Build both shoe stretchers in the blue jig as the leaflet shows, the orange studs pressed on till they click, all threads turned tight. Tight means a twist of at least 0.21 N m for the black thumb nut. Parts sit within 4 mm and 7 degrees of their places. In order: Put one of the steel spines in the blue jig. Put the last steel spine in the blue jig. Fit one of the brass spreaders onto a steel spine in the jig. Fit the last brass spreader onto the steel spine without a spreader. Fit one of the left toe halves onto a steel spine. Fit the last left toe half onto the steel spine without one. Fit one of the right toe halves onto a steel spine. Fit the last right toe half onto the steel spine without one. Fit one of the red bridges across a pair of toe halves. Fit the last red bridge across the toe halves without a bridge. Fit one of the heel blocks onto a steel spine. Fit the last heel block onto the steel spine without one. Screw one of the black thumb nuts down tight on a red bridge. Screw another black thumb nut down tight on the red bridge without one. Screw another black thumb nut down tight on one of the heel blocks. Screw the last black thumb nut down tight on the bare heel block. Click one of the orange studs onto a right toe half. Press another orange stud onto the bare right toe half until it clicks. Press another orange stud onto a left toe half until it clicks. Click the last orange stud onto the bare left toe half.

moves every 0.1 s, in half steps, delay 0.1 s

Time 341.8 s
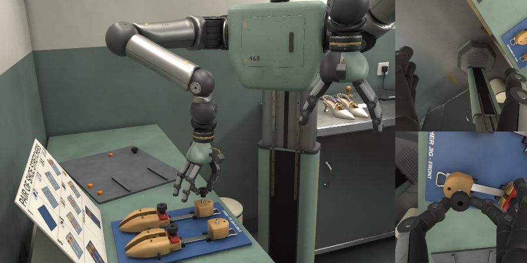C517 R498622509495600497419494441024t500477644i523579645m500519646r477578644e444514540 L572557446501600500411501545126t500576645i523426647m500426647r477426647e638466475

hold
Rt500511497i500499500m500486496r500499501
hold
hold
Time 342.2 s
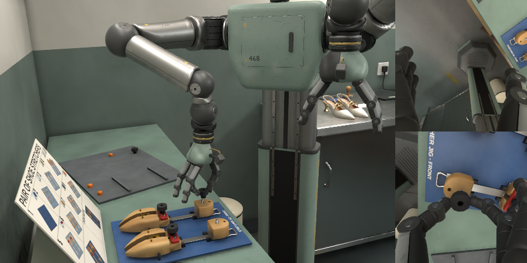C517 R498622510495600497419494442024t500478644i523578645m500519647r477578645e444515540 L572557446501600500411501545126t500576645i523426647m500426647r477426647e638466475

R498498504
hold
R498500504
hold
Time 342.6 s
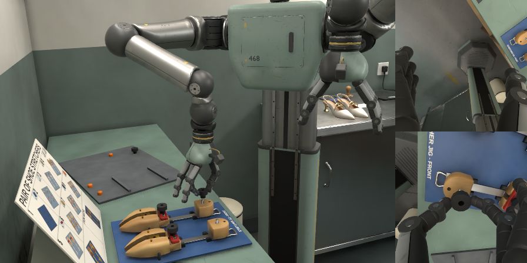C517 R498622510495600497419494442024t500478644i523578645m500520647r477577645e444514540 L572557446501600500411501545126t500576645i523426647m500426647r477426647e638466475

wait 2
R499500503
R498504501
R497508502
R499506503
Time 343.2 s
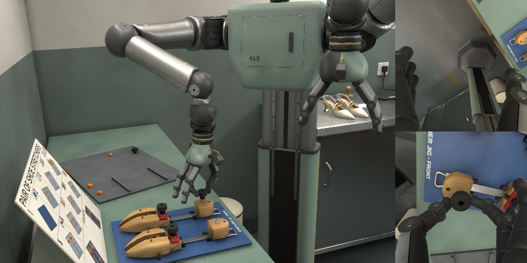C517 R497623510495600497419494442024t500478644i523578645m500520647r477577645e444515540 L572557446501600500411501545126t500576645i523426647m500426647r477426647e638466475

hold
R501502502
hold
R499502503t500509497m500484494
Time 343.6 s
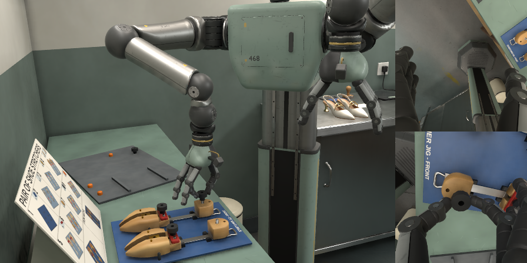C517 R497624510495600497419494442024t500478644i523578645m500520647r477577645e444516540 L572557446501600500411501545126t500576645i523426647m500426647r477426647e638466475

R499504503
R499508503
R501508502
R501506502
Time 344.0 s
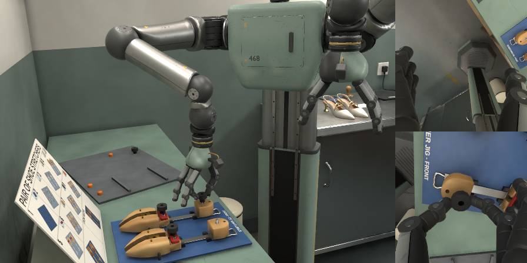C517 R497626510495600497419494442023t500478644i523578645m500519646r477577645e444517540 L572557446501600500411501545126t500576645i523426647m500426647r477426647e638466475

hold
R499504503
hold
R499498503
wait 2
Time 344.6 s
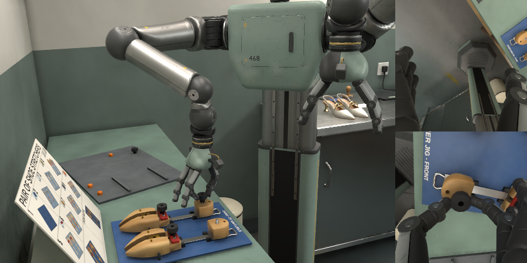C517 R497626510495600497419494442023t500478644i523578645m500519646r477577645e444517540 L572557446501600500411501545126t500576645i523426647m500426647r477426647e638466475

R501500502
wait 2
R501500502500548500500
R501500502500596500500t500515494i500501500m500477490r500502499
R501502502500614500500t500519492m500471486r500501499
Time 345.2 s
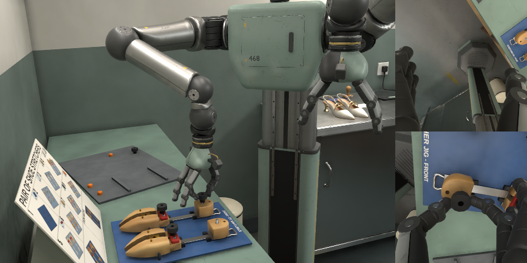C517 R497626510494600499404494473023t500478644i523578645m500519646r477578645e444519540 L572557446501600500411501545126t500576645i523426647m500426647r477426647e638466475

R501500502500614500500t500520492m500470486
R500500500500614500500i500499500e505498494
R498500501500612500500e504492495
R499500503498612501500
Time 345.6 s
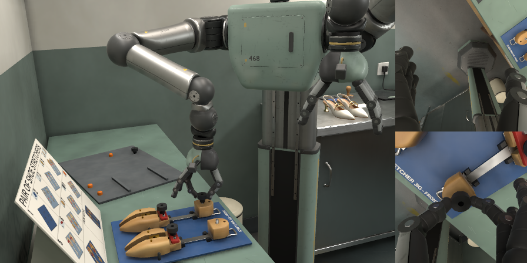C517 R497626510495600503411494545022t500479644i523578645m500519646r477578644e445520539 L572557446501600500411501545126t500576645i523426647m500426647r477426647e638466475

R499500503500614500500e494516509
R498500501500614500500e498496501
R498500501500614500500
R499500503500614500500e489512515
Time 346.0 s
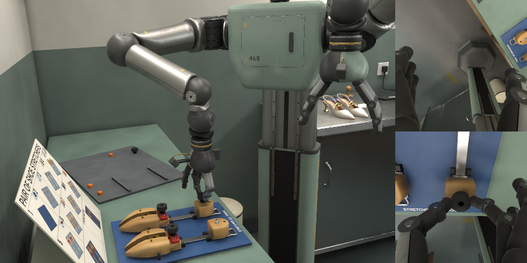C517 R497626510498600506476494597022t500479644i523578645m500519646r477578644e443521541 L572557446501600500411501545126t500576645i523426647m500426647r477426647e638467475

R499500503500614500500
R499500503500614500500
R499500503500614500500
R499500503500612500500e487518521
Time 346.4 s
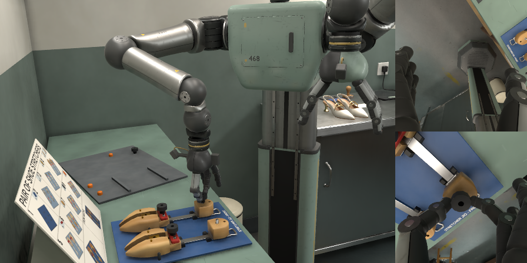C517 R497626510503600505558494581022t500479644i523578645m500519646r477578644e440526546 L572557446501600500411501545126t500576645i523426647m500426647r477426647e638467475

R499500503499612498500
R499500503499614498500e489512520
R499500503500614500500e492498510
R499500503500614500500e496496505
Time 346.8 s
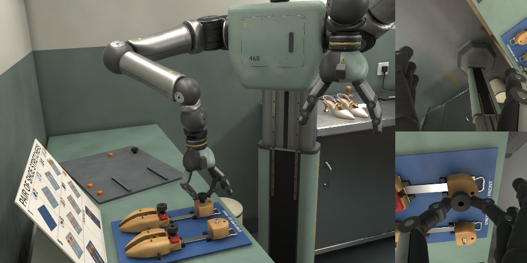C517 R497626510506600500599494510022t500479644i523578645m500519646r477578644e438528550 L572557446501600500411501545126t500576645i523426647m500426647r477426647e638466475

R501500504502614499500
R501500504502614499500
R501500502500614500500e500506500
R501500502500614500500e505490489
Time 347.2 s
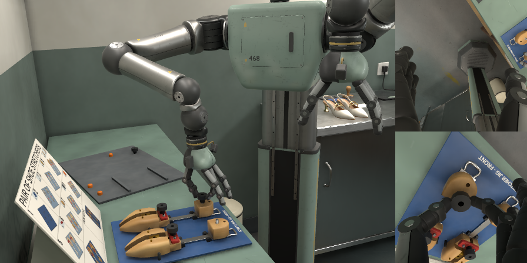C517 R497626510504600496573494432022t500479644i523578645m500519646r477578644e437529551 L572557446501600500411501545126t500576645i523426647m500426647r477426647e638466475

R501500502500612500500
R501500502500614500500e509494484
R501500502500606500500t500515494m500476490r500499501e509488482
R501500502500566500500t500505499m500492498r500499500
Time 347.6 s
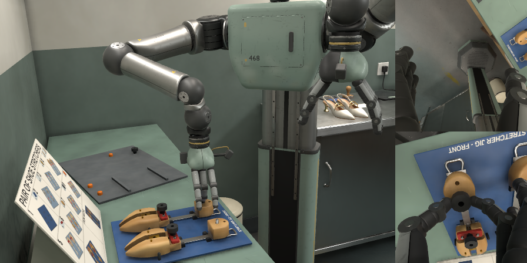C517 R497626510500600494498494400022t500479644i523578645m500519646r477578644e439528548 L572557446501600500411501545126t500576645i523426647m500426647r477426647e638466475

R501500502500516500500t500499500m500500501r500500499
R501500502500454500500m500501500r500500499
R499500503500406500500t500499500r500501500e493484505
R498498501497386499500t500499500m500500499
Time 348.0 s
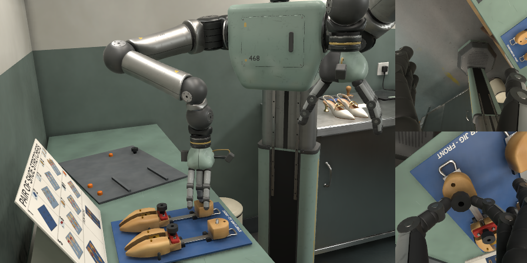C517 R498626510500600495503495400027t500477644i523578645m500521647r477578644e439526548 L572557446501600500411501545126t500576645i523426647m500426647r477426647e638466475

R498496501499382498500t500497500i500502499m500502499r500502500
R501496502500382500500t500496500m500504500e499476496
R501496502498382501500t500496500m500504500
R501496502498384501500t500498500i500502499r500502499
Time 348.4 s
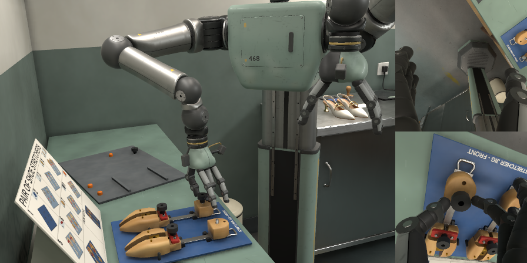C517 R497626510505600496579494439032t500474644i523579644m500524646r477580644e438522548 L572557446501600500411501545126t500576645i523426647m500426647r477426647e638467475

R501498502500384500500i500512494m500502500r500512493
R501500502500384500500i500516491r500516491e512478482
R499500503500382500500r500516490 Le495500496
R498498501498382501500t500499500i500512492r500512491e519474475
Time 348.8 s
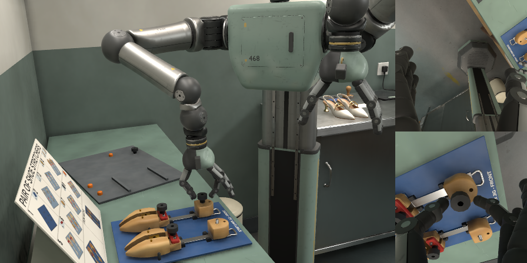C517 R497625510506600501597494522036t500473644i523591638m500526646r477592637e440517545 L572557446501600500411501545126t500576645i523426647m500426647r477426647e638466475

R501498502498382501500i500509493
R502496499498382501500r500506495
R501500502500382500500i500503497e522472473
R499500503500382500500i500504497
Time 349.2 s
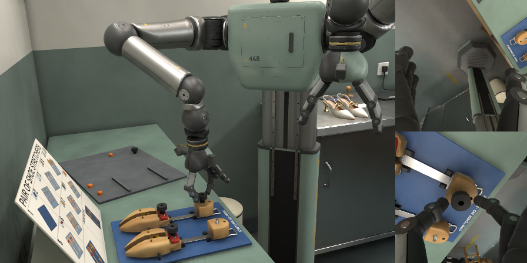C517 R497626510503600505545494589036t500472644i523599632m500526646r477598633e445512539 L572557446501600500411501545126t500576645i523426647m500426647r477426647e638466475

R501498502498382501500
R502500503498382501500e516492484
R499498503500384500500i500501499e512498489
R499498503500384500500
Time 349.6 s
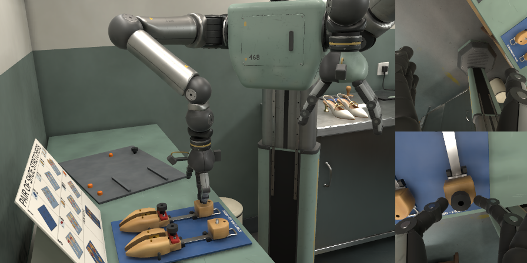C517 R497626510498600505460494591036t500472644i523603629m500526646r477602630e448509536 L572557446501600500411501545126t500576645i523426647m500426647r477426647e638467475

R499498503498384501500e504502495
R499498503498384501500
R499500503500384500500e498502501
R501500502500382500500e496508505
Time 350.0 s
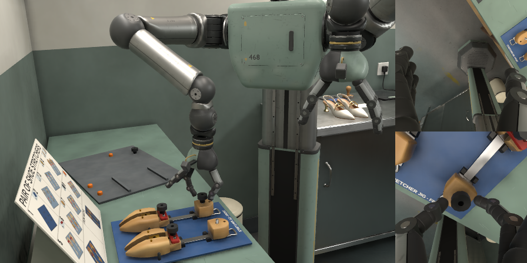C517 R497625510494600502404494528036t500472644i523603629m500526646r477602630e449508535 L572557446501600500411501545126t500576645i523426647m500426647r477426647e638466475

R502498503500382500500t500501500m500499500
R499496503498382501500t500504500m500495500
R498496501498390501500
R501500504500430500500m500495500
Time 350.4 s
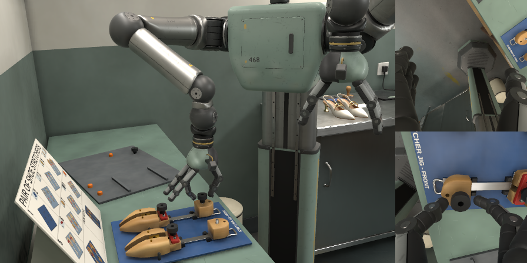C517 R497625509495600496417494444033t500473644i523603629m500524646r477602630e449506536 L572557446501600500411501545126t500576645i523426647m500426647r477426647e638467475

R499500503500472500500t500504500m500495500
Rt500504500m500495500
Rt500500501m500499500
Rt500507498i500497502m500488496r500499501
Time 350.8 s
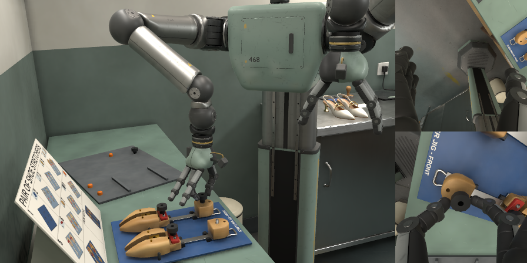C517 R497626510496600496431494428027t500476645i523603629m500521647r477602630e449505536 L572557446501600500411501545126t500576645i523426647m500426647r477426647e638467475

Rt500515495i500494505m500477490r500496503
R499500503500508500500t500521492i500494505m500469485r500493506
R499498503500550500500t500520492i500494505m500471486r500493506
R501498504500594500500t500521492i500494505m500470486r500494505e501518497
R501498504500614500500i500493505r500493505
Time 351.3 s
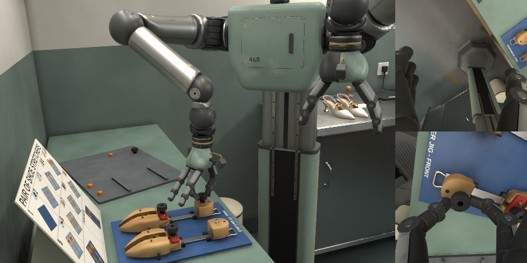C517 R497626510495600497415494448023t500477644i523596635m500519646r477596635e449508536 L572557446501600500411501545126t500576645i523426647m500426647r477426647e638467475

R501498504500616500500i500493504r500494504
R499498503500618500500i500493504e494520502
R501498502500616500500i500493504r500496503
R501500502500618500500i500493504r500495503
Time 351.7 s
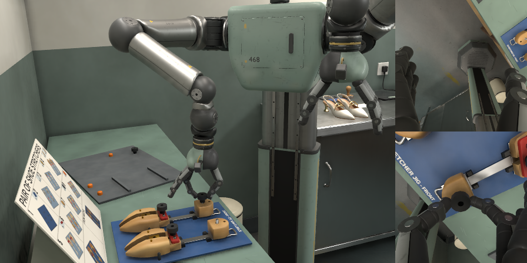C517 R497625510494600502405494531023t500478644i523588640m500519646r477589639e447512536 L572557446501600500411501545126t500576645i523426647m500426647r477426647e638465475

R501500504500618500500i500493504
R499498503500618500500i500494503m500469485r500499500e487522513
R499498503500618500500i500495502r500499500
R501498502500618500500r500498501
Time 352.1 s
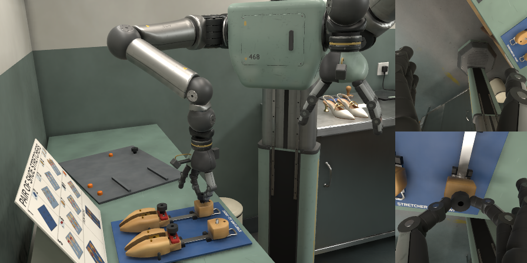C517 R497626510498600506464493593023t500478644i523580644m500519646r477585642e444518540 L572557446501600500411501545126t500576645i523426647m500426647r477426647e638467475

R501500502500618500500r500496502e485522520
R501498502500618500500
R501498502500618500500
R499498503500618500500r500497501e484520523
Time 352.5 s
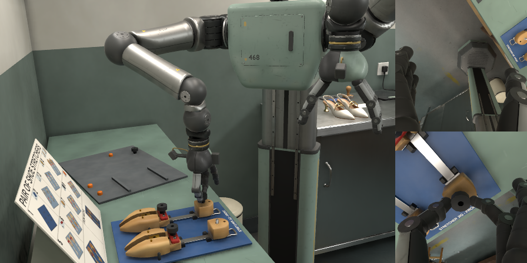C517 R497626510503600506550493586023t500478644i523578645m500519646r477582643e441523545 L572557446501600500411501545126t500576645i523426647m500426647r477426647e638466475

R499498503500616500500
R499498503500618500500r500497501
R501500502500618500500e489520520
R499500503500618500500
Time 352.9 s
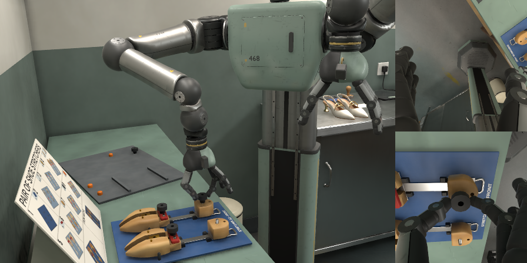C517 R497626510506600501598494516023t500478644i523578645m500519646r477579644e438527549 L572557446501600500411501545126t500576645i523426647m500426647r477426647e638466475

R499498503500616500500
R499498503500618500500e498516508
R499500503500618500500
R501500502500618500500e503498493
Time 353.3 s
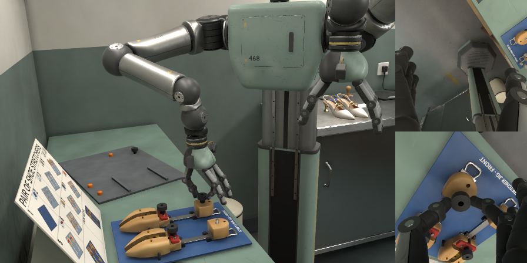C517 R497626510504600496575494435023t500478644i523578645m500519646r477579645e437531552 L572557446501600500411501545126t500576645i523426647m500426647r477426647e638466475

R499498503500618500500e505490487
R499498503500618500500
R499500503500608500500t500515494m500476490r500499500e508508490
R501500502500568500500t500505498m500492497r500499500
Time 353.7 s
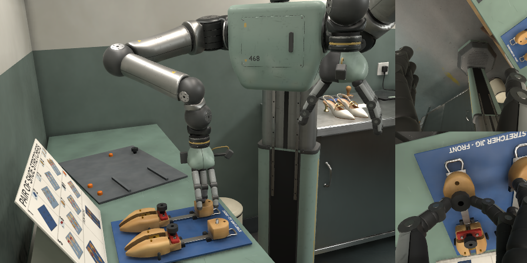C517 R497626510500600494498494400023t500478644i523578645m500519646r477579645e439531549 L572557446501600500411501545126t500576645i523426647m500426647r477426647e638467475

R499498503500516500500t500499500m500500501r500501500e502484492
R499498503499454498500m500501500r500501500e498470497
R499500503500406500500t500499500
R499500503500388500500m500500499
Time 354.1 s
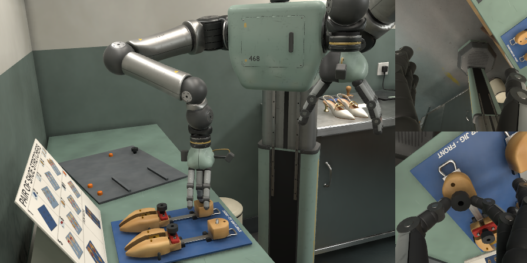C517 R497626510500600494503494400027t500476644i523578645m500521647r477579645e439527548 L572557446501600500411501545126t500576645i523426647m500426647r477426647e638466475

R499498503500382500500t500497500m500502500e497484502
R500498500500384500500t500495500m500504500
R500498500500382500500t500497500e501480494
R499498503500382500500i500506497m500504500r500505497
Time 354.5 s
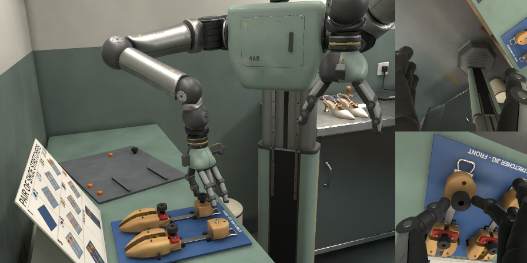C517 R497626510505600497579494439032t500473645i523578645m500524647r477579645e438523548 L572557446501600500411501545126t500576645i523426647m500426647r477426647e638466475

R501498502499382498500i500513493m500502500r500514492
R501500502500382500500i500514492r500516490
R501498502498384501500i500514492r500516490
R501498502498384501500t500499500i500511492r500512491
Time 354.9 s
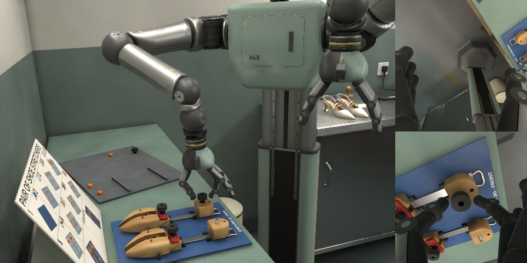C517 R497626510506600502597494522036t500473645i523589639m500526647r477591637e440520545 L572557446501600500411501545126t500576645i523426647m500426647r477426647e638466475

R501498502500384500500i500510493
R501498502500382500500i500507494r500505496e521474471
R501498502500382500500
R499498503498384501500i500502498
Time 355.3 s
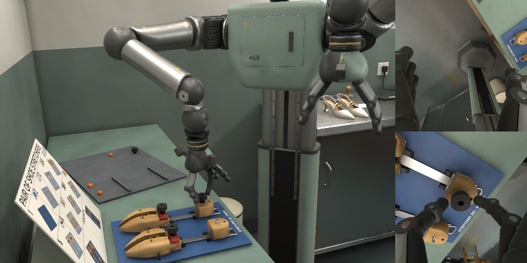C517 R497626510503600506545494589036t500472645i523601630m500526647r477602630e444515540 L572557446501600500411501545126t500576645i523426647m500426647r477426647e638467475

R501498502500384500500i500503497e520474476
R499500503500382500500
R500498500498384501500
R501498502500384500500
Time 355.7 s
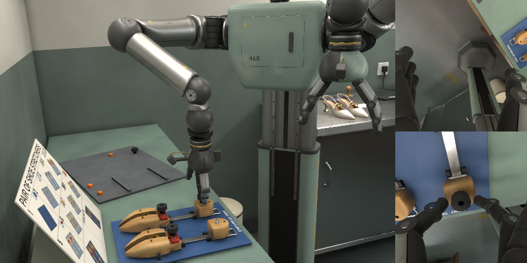C517 R497626510497600505450494587036t500472645i523600632m500526647r477603629e448509536 L572557446501600500411501545126t500576645i523426647m500426647r477426647e638466475

R499498503500384500500e505496494
R501500504500384500500e497510502
R501500504500384500500
R499498503498382501500e493506507
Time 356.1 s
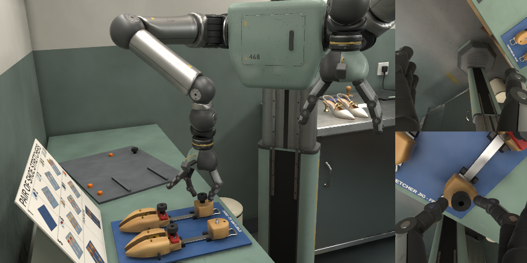C517 R497626510494600502404494527036t500472645i523600632m500526647r477603629e449509535 L572558446501600500411501545126t500576645i523426647m500426647r477426647e638467475

R498496501497384499500t500501500i500503498m500498500
R501500504500384500500t500504500m500495500
R499498503500390500500
R499500503500430500500t500504500m500495500
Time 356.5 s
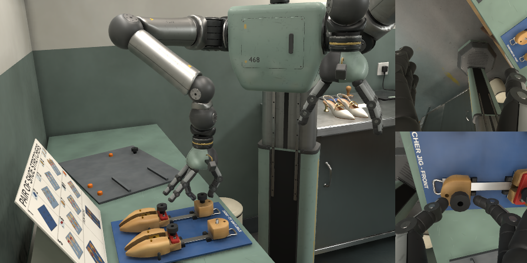C517 R497626510495600497417494444032t500473645i523602630m500524647r477603629e448507536 L572557446501600500411501545126t500576645i523426647m500426647r477426647e638467475

R499500503500474500500t500504500m500495500
Rt500504500m500495500
Rt500503499m500494498
Rt500511497i500495504m500482493r500497502
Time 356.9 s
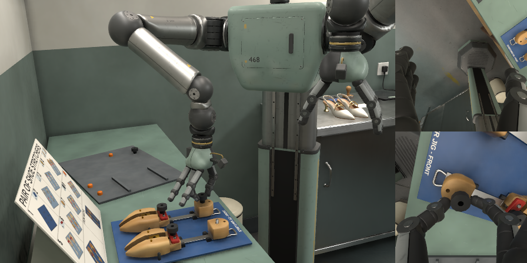C517 R497626510496600496431494428026t500476645i523602629m500520647r477602629e448507536 L572557446501600500411501545126t500576645i523426647m500426647r477426647e638467475

Rt500518493i500494505m500471486r500494505
R501498502500508500500t500520492i500494505m500469485r500494505
R501498502500548500500t500521492i500494505m500469485r500494505
R501498502500592500500i500494505r500494505
R501498504500614500500i500493505r500493505
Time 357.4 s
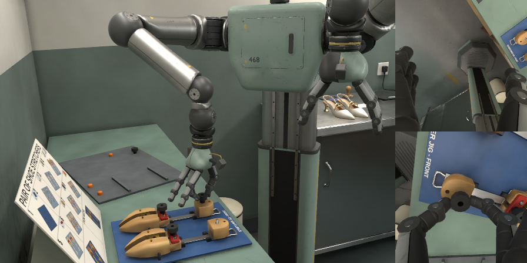C517 R497626510495600497415494448023t500478644i523595635m500519646r477596635e448509536 L572557446501600500411501545126t500576645i523426647m500426647r477426647e638467475

R499498503500618500500i500493504r500493505
R499498503500616500500i500494504r500495503e498520501
R499498503500616500500i500493504r500495503
R499498503500618500500i500493504
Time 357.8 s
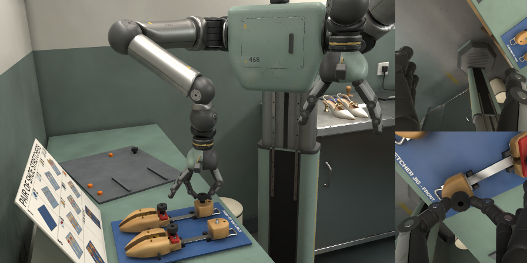C517 R497626510494600502405494531023t500478644i523588640m500519646r477588640e447514537 L572557446501600500411501545126t500576645i523426647m500426647r477426647e638467475

R499498503500620500500i500495503r500496502
R499498503500616500500i500496502r500496502e489520512
R499498503500618500500
R499498503500618500500r500496502
